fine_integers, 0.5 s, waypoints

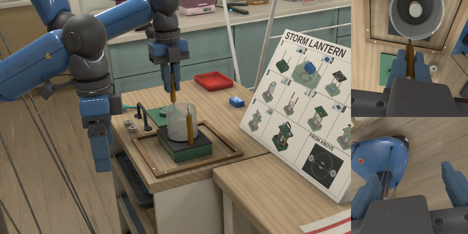R 312 -334 160, 1 0 -100, 0 -100 0, 94. L 472 3 157, 0 0 -100, -97 -25 0, 14. Base. Camera 404 -1068 539, 6 91 -40, 99 -10 -8
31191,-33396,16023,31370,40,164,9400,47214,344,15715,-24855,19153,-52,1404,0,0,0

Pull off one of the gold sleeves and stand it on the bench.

31187,-33394,15979,31415,0,-1,9400,47120,435,19583,-24877,19175,-93,45,0,24,1
